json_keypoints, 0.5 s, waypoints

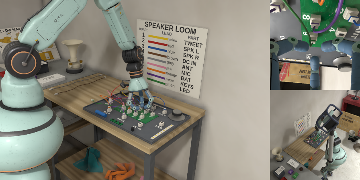R 412 -215 56, -2 -28 -96, 92 -38 9, 26, tips 0 -20 133, 18 10 133, -18 11 133. Base. Camera -412 -900 603, 69 61 -39, 67 -74 2
{"arm": {"points": [415.2, -181.9, 171.0, 391.2, -206.6, 53.8, 433.3, -223.7, 57.7], "thumb": [0.0, -20.5, 133.0], "index": [18.0, 10.5, 132.8], "middle": [-18.4, 10.5, 133.1]}, "base": [0.0, 0.0, 0.000]}

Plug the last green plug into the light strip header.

{"arm": {"points": [395.0, -143.8, 227.0, 384.4, -173.5, 109.0, 429.4, -168.3, 112.4], "thumb": [0.0, -20.4, 133.0], "index": [17.4, 10.0, 132.8], "middle": [-18.1, 10.9, 133.2]}, "base": [0.0, 0.1, 0.000]}
